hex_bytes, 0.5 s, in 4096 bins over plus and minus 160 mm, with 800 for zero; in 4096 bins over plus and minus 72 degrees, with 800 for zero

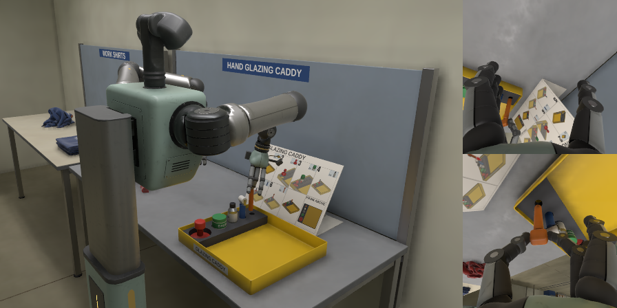R 92 598 1493, -22 98 -2, 5 -1 -100, 23, tips 0 -23 144, 23 77 145, 0 18 146, -23 84 143. L -107 535 1687, 13 98 11, 35 -15 92, 126, tips 0 76 145, 23 -74 147, 0 -74 147, -23 -74 147. Base. Camera 772, 0 30 95, 100 -1 0

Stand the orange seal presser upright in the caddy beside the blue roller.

85C8108597F6800809EF5800800800800800800800800800800800800800800800800800800000800800800800800800800800800800800800800800800
